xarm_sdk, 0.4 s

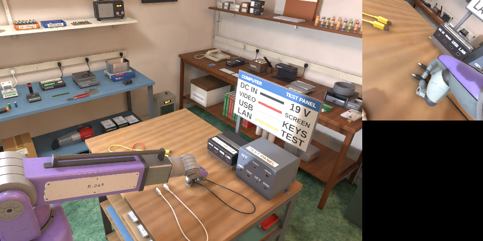R 667 34 -3, -5 11 -99, 92 38 0, 0, tips 17 38 104, 19 55 103, 7 32 74, -8 28 67, -17 30 58. Base. Camera 107 -634 825, 51 69 -50, 81 -58 2
arm.set_servo_cartesian([667.5, 33.8, -2.5, 180.0, -7.0, 112.6])
arm.set_gripper_position(0)
arm.move_thumb(17.2, 37.7, 104.3)
arm.move_index(19.4, 55.1, 103.1)
arm.move_middle(6.7, 31.8, 73.7)
arm.move_ring(-7.7, 28.1, 66.7)
arm.move_little(-16.8, 30.2, 58.1)
base.move(0.0, 0.0, 0.0)

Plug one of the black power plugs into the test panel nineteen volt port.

arm.set_servo_cartesian([670.4, 23.9, 29.1, 180.7, -8.0, 106.1])
arm.move_thumb(20.4, 57.7, 89.6)
arm.move_index(24.0, 37.0, 89.2)
arm.move_middle(6.7, 31.8, 70.7)
arm.move_ring(-7.9, 28.6, 64.5)
arm.move_little(-16.4, 30.3, 57.4)
base.move(0.2, 0.0, 0.0)
